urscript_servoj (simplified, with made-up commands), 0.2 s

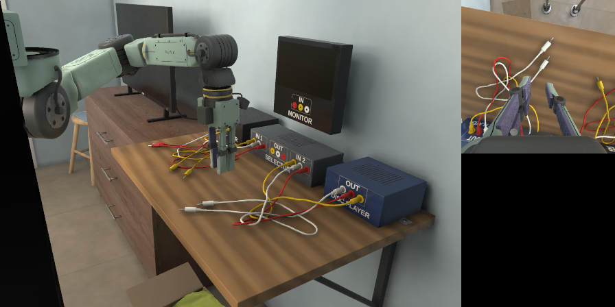R joints -48 97 77 128 -104 -92 92, 579 -123 111, 1 -6 -100, -11 99 -6, 28. Torso joints 619. Base. Camera 148 -783 458, 53 76 -38, 83 -56 2
servoj([-0.8370, 1.7011, 1.3400, 2.2347, -1.8141, -1.6050, 1.6019])
rq_move(196)
set_torso([0.619])
set_base([0.000, 0.000, 0.0000])

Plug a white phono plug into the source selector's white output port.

servoj([-0.8377, 1.6773, 1.3314, 2.3010, -1.8162, -1.6562, 1.9171])
set_base([0.000, 0.000, 0.0001])
